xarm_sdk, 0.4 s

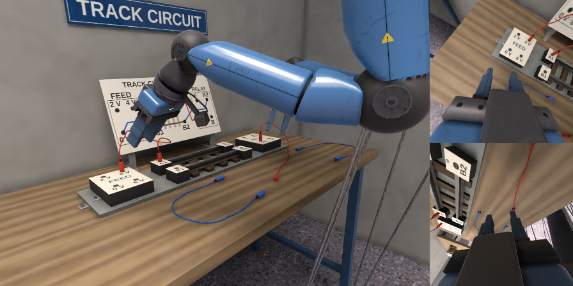R 423 -150 143, 7 37 -92, -76 -58 -29, 38. L 434 344 210, 61 22 -76, 34 -94 0, 38. Base. Camera -102 607 342, 72 -65 -26, -68 -74 -4
right.set_servo_cartesian([423.0, -149.8, 143.0, -162.5, 14.2, -47.9])
right.set_gripper_position(342)
left.set_servo_cartesian([434.2, 344.4, 209.6, 179.7, -40.2, 20.0])
left.set_gripper_position(344)
base.move(0.0, 0.0, 0.0)

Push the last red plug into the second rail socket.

right.set_servo_cartesian([381.0, -103.8, 86.5, -176.4, 38.8, -58.9])
left.set_servo_cartesian([434.4, 344.5, 209.4, 179.7, -40.2, 20.0])
base.move(0.1, -0.1, 0.0)
